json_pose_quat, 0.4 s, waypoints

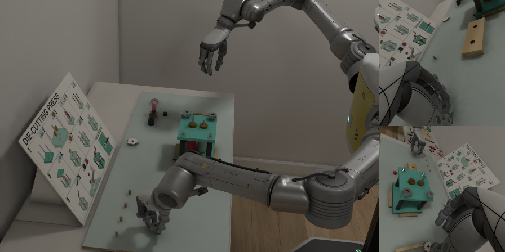R 596 -204 231, 0 0 -100, 63 77 0, 30, tips 15 28 134, 25 74 135, 6 74 135, -11 44 71. L 702 408 34, 0 0 -100, -64 77 0, 20, tips 16 -33 134, 26 -70 135, 6 -68 135, -11 -43 68. Base. Camera 562 1414 958, 6 -86 -51, -99 -10 5
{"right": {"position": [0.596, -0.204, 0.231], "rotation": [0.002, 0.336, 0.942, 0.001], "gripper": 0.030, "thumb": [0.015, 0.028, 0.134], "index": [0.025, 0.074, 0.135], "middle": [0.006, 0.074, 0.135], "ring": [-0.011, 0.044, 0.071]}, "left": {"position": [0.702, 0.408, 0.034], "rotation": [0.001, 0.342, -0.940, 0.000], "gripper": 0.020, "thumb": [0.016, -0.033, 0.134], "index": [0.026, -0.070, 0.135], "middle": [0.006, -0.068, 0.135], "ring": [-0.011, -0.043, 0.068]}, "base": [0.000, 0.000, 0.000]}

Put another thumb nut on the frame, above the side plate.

{"right": {"thumb": [0.015, 0.027, 0.134]}, "left": {"position": [0.702, 0.408, 0.051], "gripper": 0.005, "thumb": [0.017, -0.045, 0.131], "index": [0.025, -0.063, 0.133], "middle": [0.007, -0.061, 0.133], "ring": [-0.011, -0.044, 0.063]}}
